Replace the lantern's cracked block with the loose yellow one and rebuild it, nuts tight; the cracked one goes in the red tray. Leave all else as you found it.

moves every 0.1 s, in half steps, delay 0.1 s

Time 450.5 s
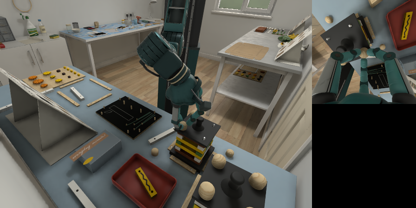C536 R525585345512599501401512508018t500483653i515508653m484509652e517544408

R500510500512588502500t500502500i498499500m504498501
R502508501515610501500t500503500i497498499m506497501
R502508501515614501500t500505499i495497498m508496500
R503510499515614501500t500506498i494496497m509495498
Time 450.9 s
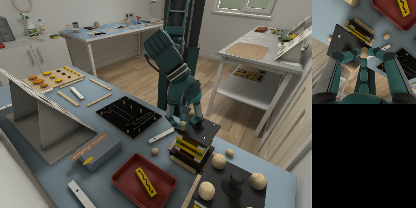C536 R525585345512599502425508565019t500483653i516509654m485509654e520548415

R503508499512606502500t500507497i492495495m509495495
R501500498506566502500t500507497i491495495m510494493
R499492497500518500500
R499494497496462501500t500500499i500500501m500500499
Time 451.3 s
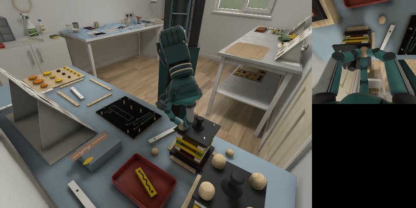C536 R525585345512599502474502596013t500485652i513508652m487507653e524552422

R498498499489416500500t500497500i501501502m497502500
R498500499485394499500t500492502i503501502m493504501
R499500497486390497500t500496502m493504502
R499498496486388497500t500500501i501500500m498501501
